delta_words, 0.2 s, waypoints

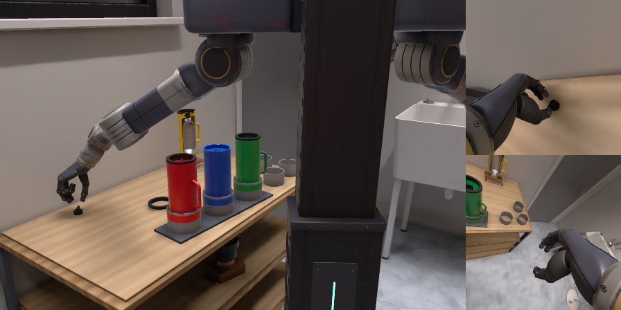R 398 254 1282, 0 100 0, -22 0 98, 43, tips 15 17 124, 24 76 125, 6 76 125, -10 40 66, -22 39 59. L -514 549 1247, 1 100 0, 100 -1 -3, 24, tips 15 -27 124, 24 -66 126, 6 -66 125, -10 -40 66, -22 -39 60. Base. Camera 615, 0 31 95, 100 1 0

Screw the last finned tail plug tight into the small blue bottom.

R right 1 tipaway 0 close 1t500500500i500500500m500500500r500500500l501500500 L left 1 down 31 away 1 cw 1 close 1t500500500i500500500m500500500r500500500l500500500 B500499500
